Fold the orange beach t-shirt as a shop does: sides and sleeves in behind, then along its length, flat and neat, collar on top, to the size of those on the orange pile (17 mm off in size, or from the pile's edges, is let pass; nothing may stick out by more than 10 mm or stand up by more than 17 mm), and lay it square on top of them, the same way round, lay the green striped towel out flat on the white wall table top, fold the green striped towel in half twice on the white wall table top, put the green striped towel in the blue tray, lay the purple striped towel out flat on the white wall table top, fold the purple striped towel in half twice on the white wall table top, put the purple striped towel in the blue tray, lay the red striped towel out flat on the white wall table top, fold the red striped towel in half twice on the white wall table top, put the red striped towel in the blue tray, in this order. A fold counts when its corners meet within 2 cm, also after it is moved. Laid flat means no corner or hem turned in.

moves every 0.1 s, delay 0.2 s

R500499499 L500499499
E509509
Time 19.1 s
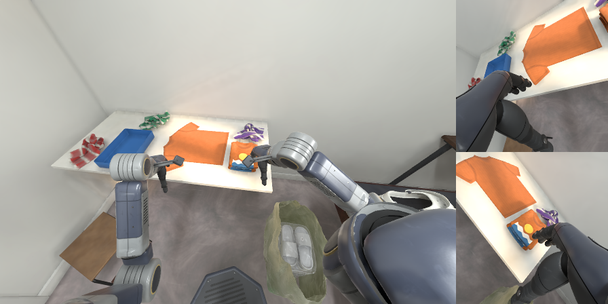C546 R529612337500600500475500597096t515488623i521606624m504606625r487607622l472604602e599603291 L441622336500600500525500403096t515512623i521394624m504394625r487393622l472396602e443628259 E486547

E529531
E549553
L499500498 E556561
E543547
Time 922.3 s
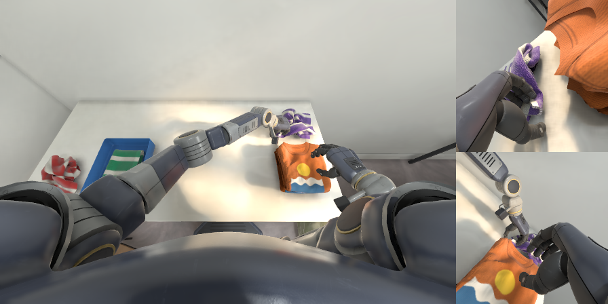C562 R576616304493594533480466592036t515521624i521572625m504572625r488573622l472575609e539627236 L565661364508598516404512475043t515483624i521424625m504425625r488423622l472422609e476594306 E500562

Li499499501m500498501
Lt500496500i500503500m500503500r500505500l500503500
L499502499t500495500i500505500m500505500r500506500l500504500
L498503499t500495500i500505500r500506500l500504500
Lt500496500i500505500m500505500r500506500l500505500
Lt500496500i500505500m500505500r500506500l500505500
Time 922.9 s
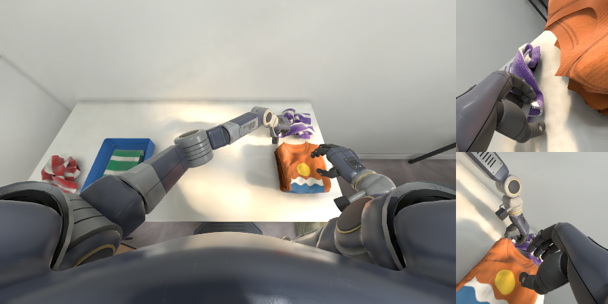C562 R576616304493594533480466592036t515521624i521572625m504572625r487573622l472575609e539627236 L565661364508598516404512475037t515479624i521427625m504427625r488428622l472425609e477594305 E500562

Lt500496500i500506500r500506499l500505500
Lt500496500i500506500m500505500r500506499l500505500
L496503498t500496500i500506500r500506500l500505500
Lt500496500i500507499m500504500l500506500
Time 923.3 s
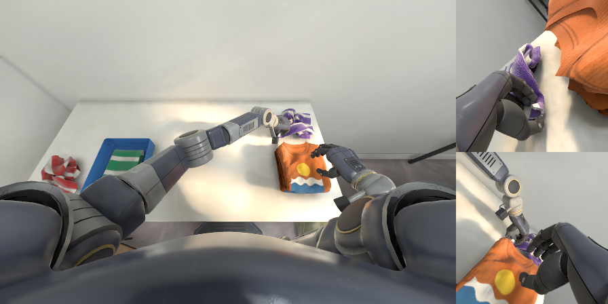C562 R576616304493594533480466592036t515521624i521572625m504572625r487573622l472575609e539627236 L565660364508598516404512475028t515475624i521431626m504431625r488435622l472431609e477594305 E500562

Lt500496500i500507499m500504500r500505500l500506500
Lt500496500i500507499m500504500r500506500l501506500
L496503498t499496500m500504501r500506500l501506500
Lt499495500i500505500m500504501r500506500l500506500
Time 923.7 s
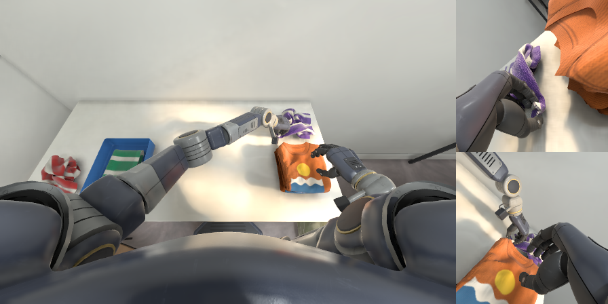C562 R576616304493594533480466592036t515521624i521572625m504572625r487573622l472575609e539627236 L565660364508598517404512475018t516470624i521437625m504436625r488441622l472438609e476594306 E500562

Lt500495500i500505500m500505500r500506499l500506500
L496504499t500495500i500506500m500506500r500506499l500506500
Lt500494500i500507500m500506500r500506500l500506500
Lt500494500i500508499m500506500
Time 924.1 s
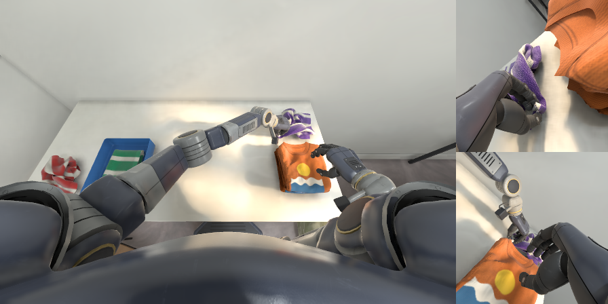C562 R576616304493594533480466592036t515521624i521572625m504572625r487573622l472575609e539627236 L565660364508598517404512475009t515465625i521441626m504440625r487449622l472446610e476594306 E500562

Lt501493499i500509498m500500499r500502500
Lt501492499i500506498m500502499
Lt501489496i499508497m501504498
Lt502482494i499512496m501507498
Lt503478492i498514495m501507498
